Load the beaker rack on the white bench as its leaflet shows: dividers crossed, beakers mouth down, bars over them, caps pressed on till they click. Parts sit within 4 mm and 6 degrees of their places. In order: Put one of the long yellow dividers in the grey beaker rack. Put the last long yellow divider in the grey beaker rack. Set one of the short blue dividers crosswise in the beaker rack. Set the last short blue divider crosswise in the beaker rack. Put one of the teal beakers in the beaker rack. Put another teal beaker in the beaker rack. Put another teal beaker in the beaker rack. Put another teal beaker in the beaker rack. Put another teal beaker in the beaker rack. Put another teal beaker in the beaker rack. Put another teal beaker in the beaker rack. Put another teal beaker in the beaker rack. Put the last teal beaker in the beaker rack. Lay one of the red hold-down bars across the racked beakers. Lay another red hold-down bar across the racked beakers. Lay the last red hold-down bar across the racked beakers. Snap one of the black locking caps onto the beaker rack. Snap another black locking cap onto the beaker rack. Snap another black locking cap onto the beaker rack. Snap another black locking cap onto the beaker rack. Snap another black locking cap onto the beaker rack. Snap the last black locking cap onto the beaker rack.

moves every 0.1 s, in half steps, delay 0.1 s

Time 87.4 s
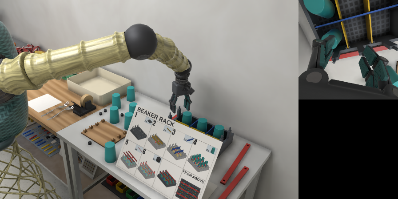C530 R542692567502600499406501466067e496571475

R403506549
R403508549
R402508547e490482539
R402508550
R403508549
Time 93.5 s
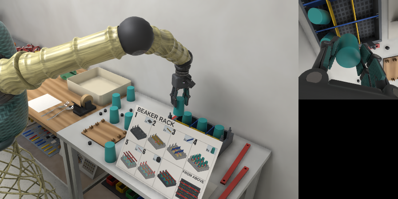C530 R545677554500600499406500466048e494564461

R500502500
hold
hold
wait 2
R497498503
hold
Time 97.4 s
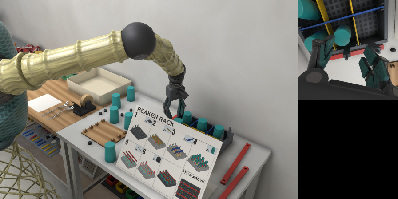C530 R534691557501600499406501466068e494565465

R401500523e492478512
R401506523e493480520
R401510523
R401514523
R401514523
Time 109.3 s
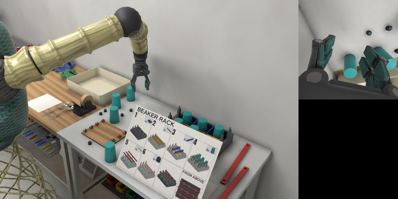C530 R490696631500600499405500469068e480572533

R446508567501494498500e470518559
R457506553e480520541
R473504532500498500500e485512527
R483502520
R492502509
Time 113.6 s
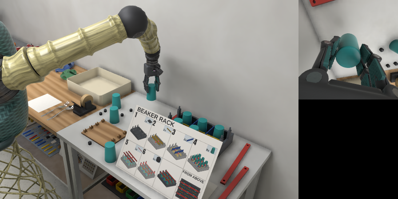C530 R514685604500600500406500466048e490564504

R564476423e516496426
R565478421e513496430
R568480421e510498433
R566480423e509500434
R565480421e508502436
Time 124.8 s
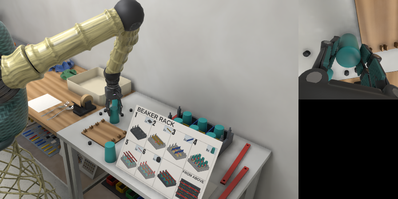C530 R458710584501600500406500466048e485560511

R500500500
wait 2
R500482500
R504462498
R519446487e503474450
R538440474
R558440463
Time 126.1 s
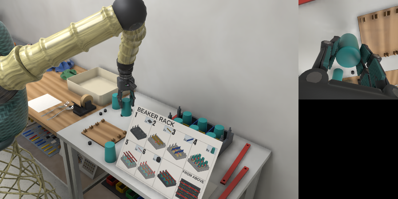C530 R481688569500600500406500466048e488551476

R580468447e501502422
R581468448e500504426
R584472448e500508432
R584474448e499510436
R581478448e497512442
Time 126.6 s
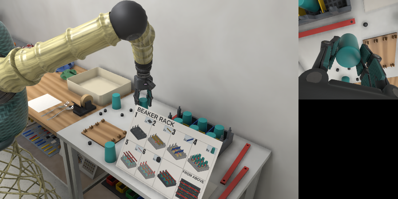C530 R504680555500600500406500466048e489553456

R582480447e497514448
R581484448e498516453
R577490453e500516463
R564498460e502518473
R548504472
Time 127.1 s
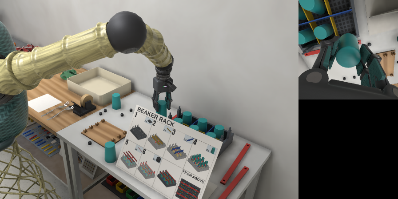C530 R526676541500600499406500466048e489558443

R528510482
R512512492
hold
hold
R499498502
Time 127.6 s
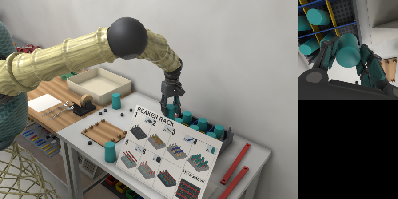C530 R532678537500600499406500466048e489559442

hold
hold
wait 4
R497516503
R497538503
R497562503498500499500e516526521
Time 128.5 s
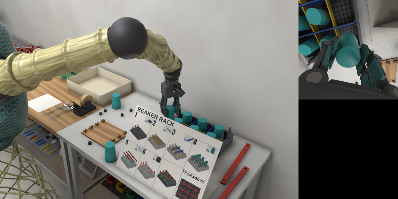C530 R531682538500600499406500466048e490560444

R499576502e519534524
R500582500e519536527
R500578500e516534524
R497562500e513530519
R497546500
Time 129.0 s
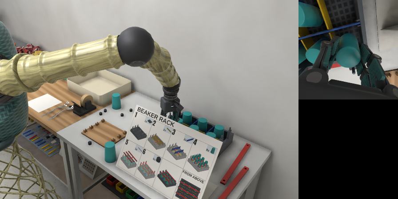C530 R531703537500600498406500466048e495570451

R499532502
R499526502
R500516500
R500510500
hold
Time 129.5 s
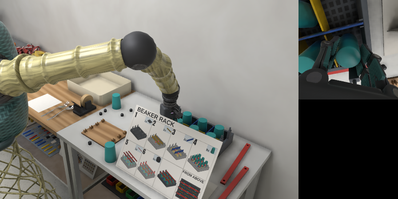C530 R531709538501600498406500466048e496573454

hold
R499502502500500500520
hold
hold
hold
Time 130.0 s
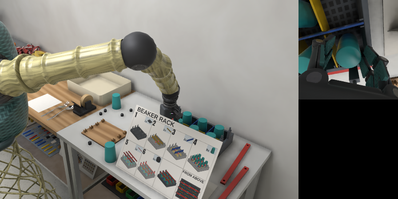C530 R531709538501600499406500466068e496573454

hold
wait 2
R500480500
R499458502e493484484
R496440502e489474480
R492434506e487470484
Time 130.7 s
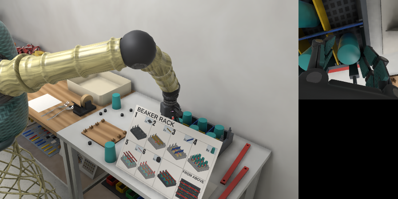C530 R531704538501600499406500466068e494569451

R478444526e490470502
R461458546e493472526
R444472565e497472547
R432482576e498476561
R428490581e500482571
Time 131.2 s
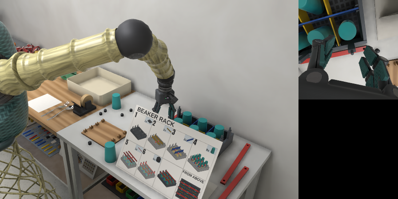C530 R522691549501600499406501466068e493561459

R427496582e499484575
R430498582e497486577
R428500583e495490577
R427504582e493494579
R427506582e491496582
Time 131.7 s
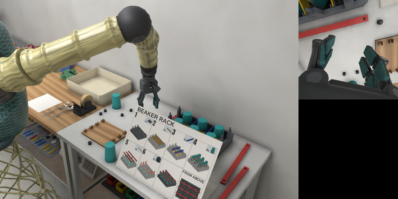C530 R502691571501600498406500466068e491558481

R430506582e489498583
R430506582e487500583
R430508582
R428512581502500501500
R428510581e479510582
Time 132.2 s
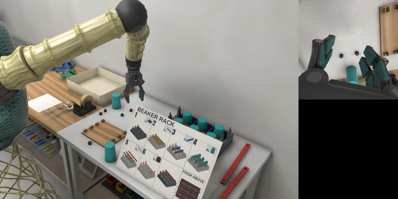C530 R482693594501600499406500466068e486557505

R429510579e478512578
R431512578e474512580
R432512576e473514577
R444510565
R456508549
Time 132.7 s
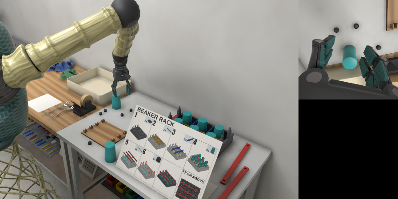C530 R464696615501600499406500466068e479561526

R471506531
R484502518
R492500509
hold
R500500500
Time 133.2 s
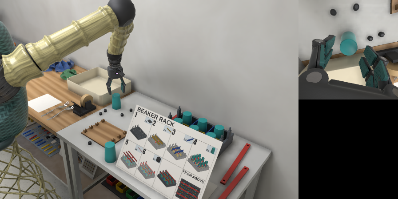C530 R458698622501600499406500466068e476561532

hold
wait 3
R501500498
hold
hold
hold
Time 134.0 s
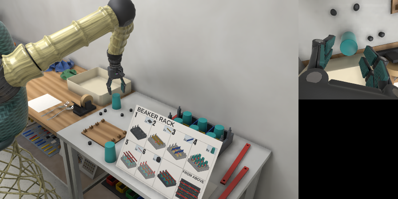C530 R458698621501600499406500466068e476562532

R497516500
R496534502e505524510
R496542502
R499542502
R500534500
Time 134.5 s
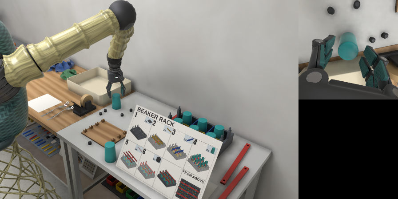C530 R458706622500600499406500466068e477567535

R498528499
R498518499
R500510500
hold
hold
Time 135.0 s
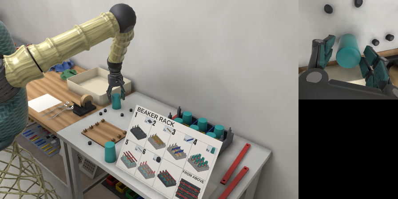C530 R458711621501600499406500466068e477569536

R499500502500500500470
hold
hold
hold
hold
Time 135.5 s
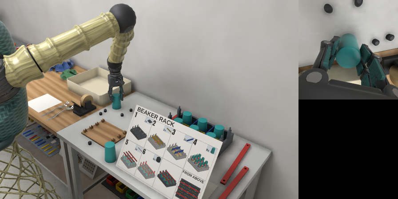C530 R457711622501600499406500466048e477570537

hold
R500480497500500500490
R504462495e504480480
R517450480e512470458
R534450461500502500500e518470445
R552450445500504500500
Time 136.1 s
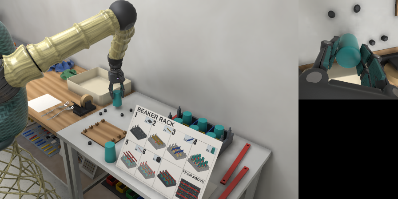C530 R461701617501600500406501466048e479563528

R560456433499506502500
R566460430499506502500e526474414
R566464430500506500500e525480413
R567468428500506500500e520482415
R567472425497506500500e517484419
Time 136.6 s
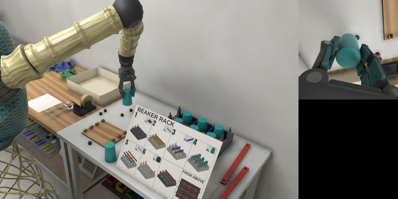C530 R479691598500600500404500471048e486556505

R567472428497504500500e515484415
R565474427500506500500e513490417
R567474425500506500500e511492417
R569476425498506499500e508496417
R571478426498506499500e505498420
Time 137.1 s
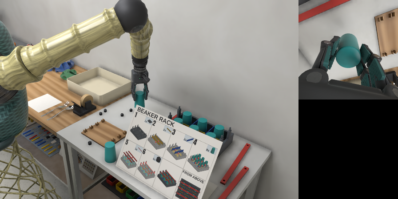C530 R498683578500600500403500477048e489553481

R568478427498506499500e504500422
R568480427500506500500
R568482424500506500500
R567482425498506499500e499506431
R569482425498504499500e498510432
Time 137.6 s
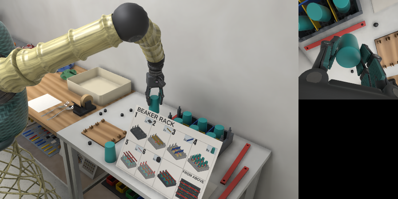C530 R517678557500600500402500482048e490554460

R571486426498504499500e498514435
R569488425498506499500
R571488424498506499500
R568490427500506500500e496516446
R567496428500506500500e498522451
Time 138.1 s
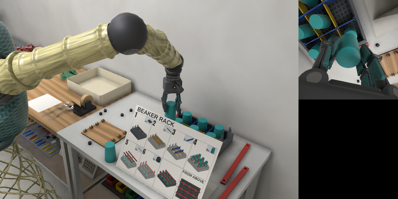C530 R537675536500600500401500487048e489558443

R563502430498506499500e498522459
R551506444498504499500e499518470
R538510459498504499500e502516483
R524512475
R509512489
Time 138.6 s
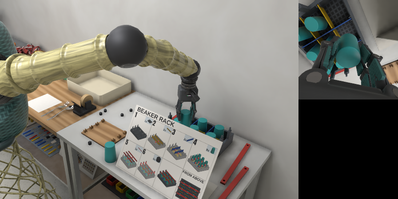C530 R550677522500600499400500491048e489563435

R503506497
hold
hold
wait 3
R497498503
hold
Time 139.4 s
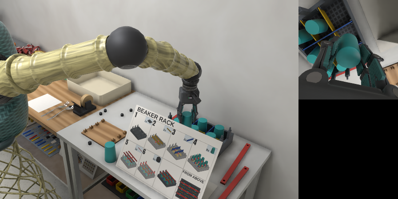C530 R550678522500600499400500491048e489564435

hold
hold
R499516502
R499536502
R499560502
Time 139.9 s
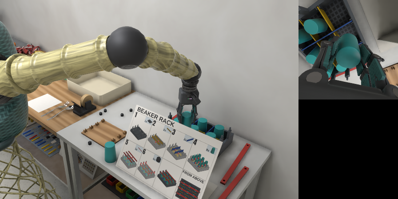C530 R550682522500600499400500491048e490565437

R499578502e517534517
R500582500e518542516
R498576499
R497562500
R497546500
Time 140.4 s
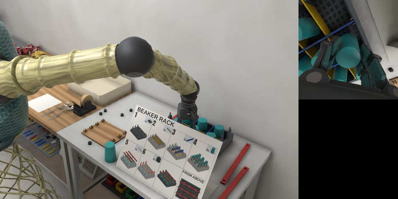C530 R550703522500600499400500491048e494574442

R497534500
R499526502
R499516502
R499508502
R499502502
